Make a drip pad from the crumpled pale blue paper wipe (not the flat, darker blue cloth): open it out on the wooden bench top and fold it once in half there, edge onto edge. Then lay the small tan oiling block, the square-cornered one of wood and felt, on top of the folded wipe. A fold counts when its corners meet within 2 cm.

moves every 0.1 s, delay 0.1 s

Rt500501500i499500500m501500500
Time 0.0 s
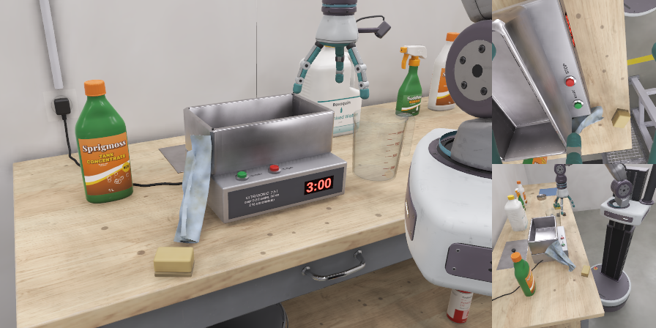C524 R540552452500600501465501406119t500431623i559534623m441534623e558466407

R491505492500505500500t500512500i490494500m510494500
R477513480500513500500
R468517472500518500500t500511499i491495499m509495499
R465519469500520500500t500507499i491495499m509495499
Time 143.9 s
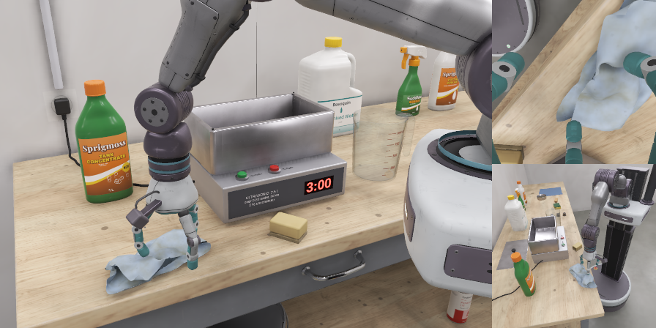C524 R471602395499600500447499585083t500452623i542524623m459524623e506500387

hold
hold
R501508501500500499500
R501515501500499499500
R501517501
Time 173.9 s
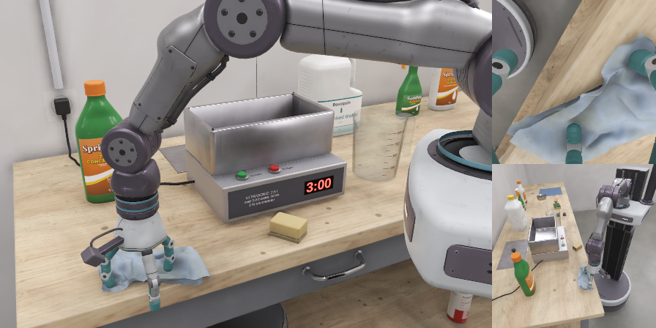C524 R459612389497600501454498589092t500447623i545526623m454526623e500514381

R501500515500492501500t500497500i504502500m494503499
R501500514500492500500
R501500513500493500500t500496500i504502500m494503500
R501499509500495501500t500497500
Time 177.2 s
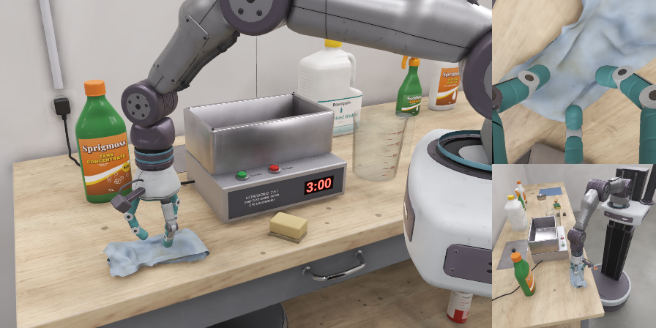C524 R462604410497600501444498583034t500472622i519511622m482511622e505510395

Ri504502501
hold
hold
R501507502500502501500
R501514503
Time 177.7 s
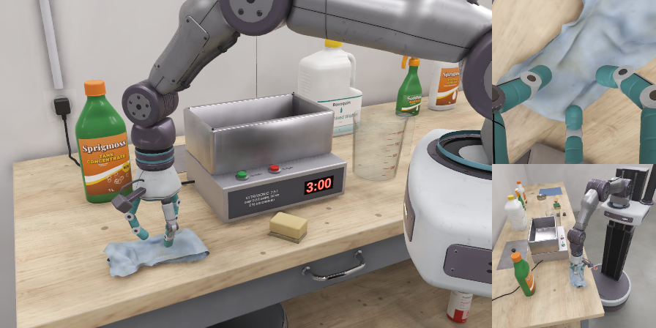C524 R462604411497600501445497583039t500473624i523513623m477513623e505511395

R501515503500501501500
R501513502
R501509501
R501506500
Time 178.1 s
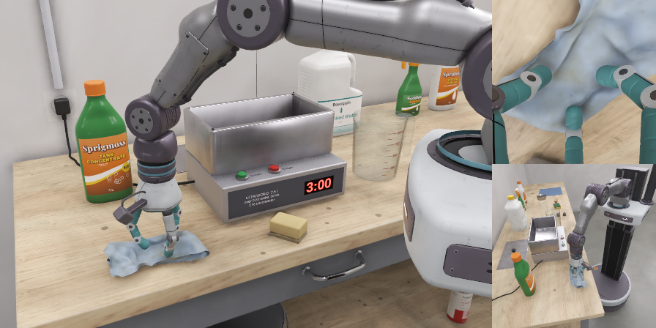C524 R462610411496600502446497584040t500473624i523513623m477513623e504515395

R502504500
R501502501t500495500i505503500m495503500
R500501503t500494500
R499500505t500493500
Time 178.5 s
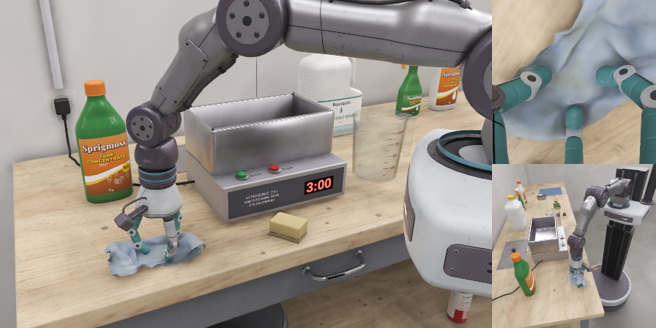C524 R462612411496600502446497584041t500473623i524514623m477513623e504517396

R498500506t500488500i507504500m493504500
R497500506500500499500i504502500m495503500
R498500506t500484499i509505500m489507500
R498500506t500489499i505503500m491505500
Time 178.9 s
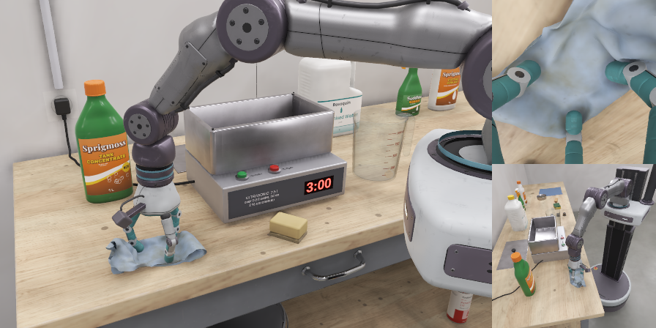C524 R461612414497600501446498584059t500461623i531518623m470517623e504520397

R497500506500500500500t500484498i511506500m484509499
R497500506t500494500i507504500
R498500506500500499500t500494501i514508500m482510498
R498500506t500501501i510506499m488507498
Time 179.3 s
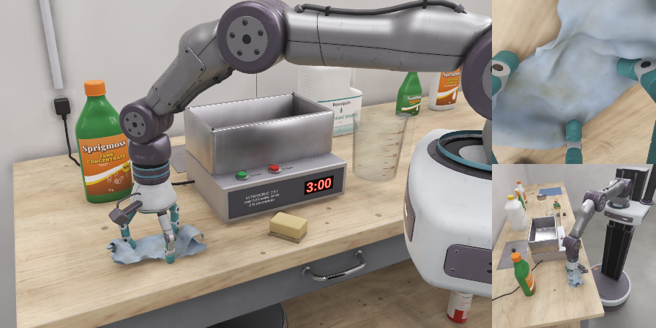C524 R459612416498600501446498584086t500447622i539523623m456525623e504524398

R498498506t500494501i517510498m484509497
R498496505500500500500t500498500i511507498m491505498
R500489503t500493500i508505499m498501501
R501481501i501500501m504498503
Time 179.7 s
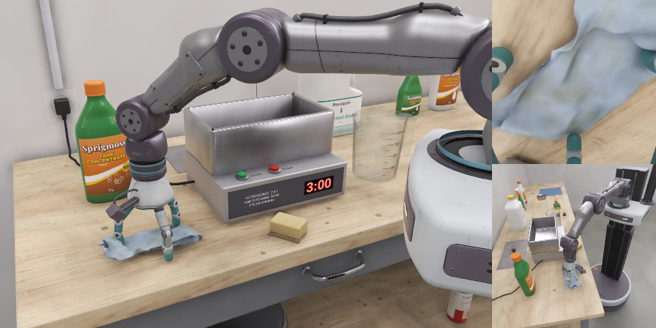C524 R458612418499600501446499584111t500443623i554531622m442534621e504526398

R503475496i498499501m505497502
R505474491
R504476486
R502480485
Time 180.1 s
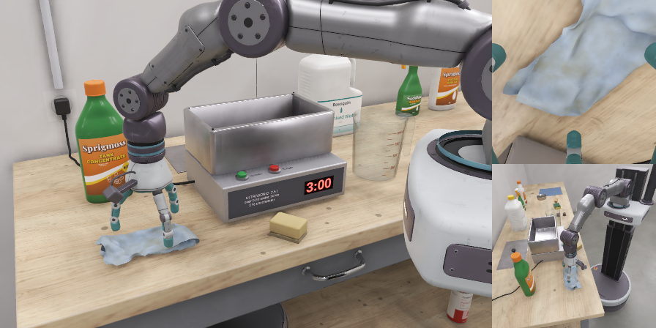C524 R458602416498600501446499584111t500438623i554531623m446531623e505516397

R502488490
hold
hold
hold
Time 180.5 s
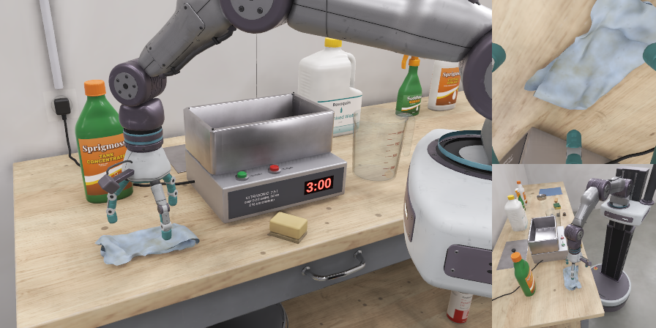C524 R459597412498600501446499584110t500438623i554531623m446531623e505509395

R511502504500510500500t500505500i494497500m506496500
R521505508500519500500t500511500i489493500m512493500
R523506509500521499500t500511500i489494500m512493500
R521506508499520499500t500508500i489494500m511493500
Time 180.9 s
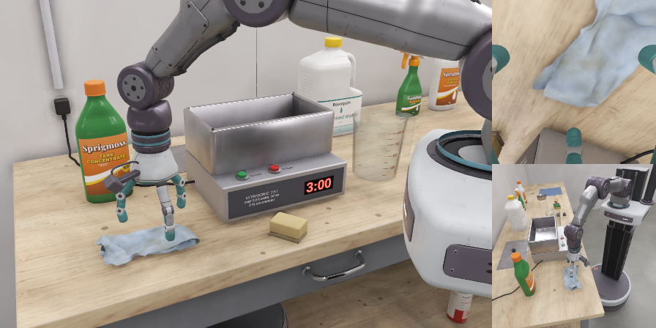C524 R464599414499600501462499592094t500446623i547527623m454527623e507506397

R519505508500518500500t500505500i489494500m511493500
R517504507500516500500t500504500i489494500m511494500
R515504505500513499500t500505500i494497500m505497500
R512503504500511499500t500508500i496497500m504498500
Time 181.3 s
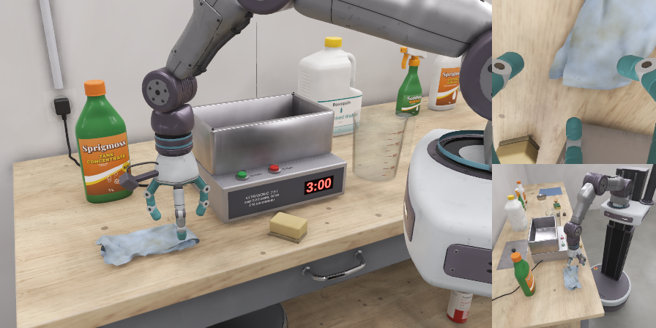C524 R471601417500600500487500599070t500453623i534520623m467519623e509504400

R510502504500509500500t500509500i497498500m503499500
R508501503500507500500t500509500
R506501502500504500500t500506499i489494498m511494498
R504501502500502500500t500503500i499499500m501500500
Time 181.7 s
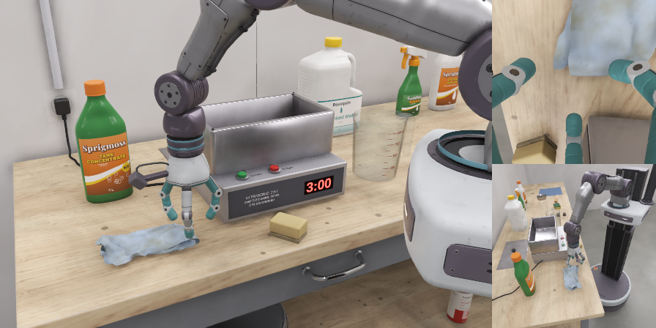C524 R475602418500600500499500600059t500463623i531518623m469518623e510503401

Rt500508499i490494498m509495498
Rt500501500i504502501m496502501
R502499500
hold
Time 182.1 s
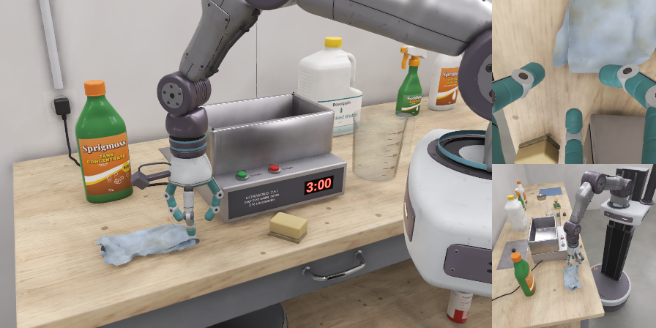C524 R475603418500600500500500600048t500468622i526515622m474515622e510503401

Rt500498501
R501501500
R500508501
R500515501500500501500t500499500i501501500m498501500
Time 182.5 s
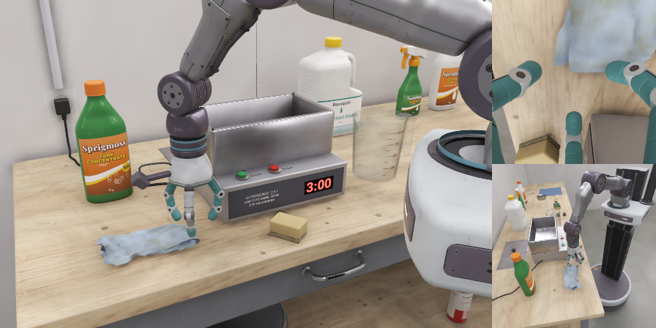C524 R476603418500600500500500600056t500465623i530517623m470517623e510505401

R501518501
R501516501t500498500i502501500m497502500
R501512501t500498500i502501500
R501508500t500497500i503502500m497502500
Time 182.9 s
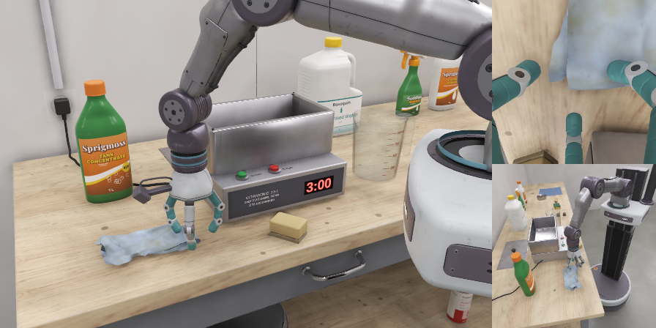C524 R475610419500600500500500600058t500464623i531518623m469518623e509509402

R501505500
R501503500t500504500i497498500m503498500
R499501502t500508499i490494499m510495499
R498500503t500504500i496498500m504498500
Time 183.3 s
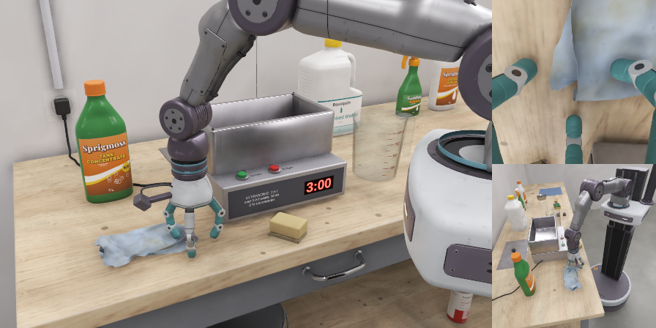C524 R475612419499600500500500600060t500464623i532518623m468519623e508512402

R497500503t500505500i496498500m504498500
R496500503t500504501i497498501m504498501
R497500502t500503500i499499500m502499500
R499499502t500505498i494496498m507496498
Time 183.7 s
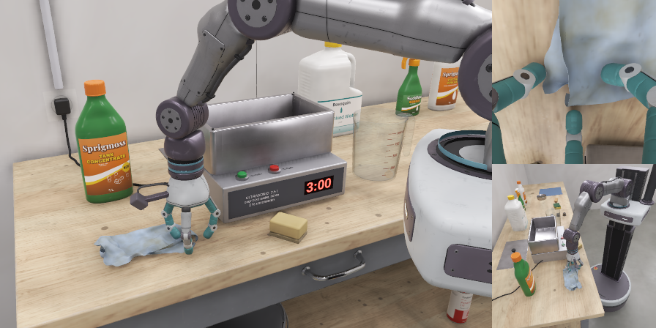C524 R473613420499600500500500600046t500470623i525514623m474515623e508513402

R500497500t500499499i499500500m501499499
R501494499t500490500i509505501m492505500
R503488497t500483501i517510501m484509501
R503482496t500485501i515509501m485509501
